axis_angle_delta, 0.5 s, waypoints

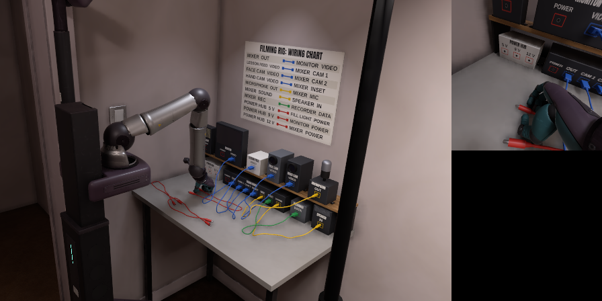R 539 78 -3, -2 41 -91, 100 4 0, 11, tips 17 29 107, 17 66 108, 6 43 74, -10 40 66, -21 39 59. Base. Camera -597 -1245 858, 66 67 -34, 72 -69 5

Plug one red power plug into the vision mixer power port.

position: 0.0 0.1 -0.1; gripper: 0.3; thumb: 0.0 0.5 0.0; index: 0.1 -0.6 0.0; middle: 0.0 0.0 0.0; ring: -0.1 0.0 0.0; little: 0.0 0.0 -0.1
